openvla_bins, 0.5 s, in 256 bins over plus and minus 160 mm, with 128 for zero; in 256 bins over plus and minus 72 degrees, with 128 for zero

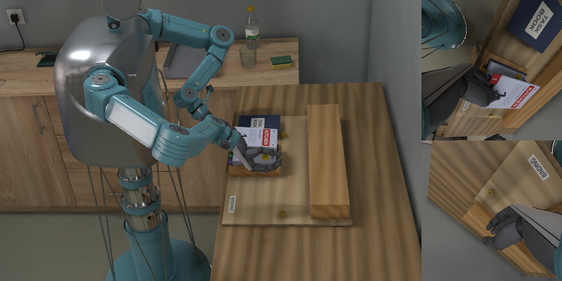R 202 56 1804, 99 -1 -14, 10 81 58, 17, tips 15 31 124, 21 63 125, 4 63 125. L 89 -14 2020, 90 32 -31, 6 -77 -63, 0, tips 16 -39 124, 22 -53 125, 6 -53 125. Base. Camera 2138, -10 -81 -58

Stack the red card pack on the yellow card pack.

128 128 128 128 128 128 45 128 128 128 128 128 128 128 128 128 127 129 128 128 128 128 0 128 128 128 128 128 128 128 126 129 128 128 128
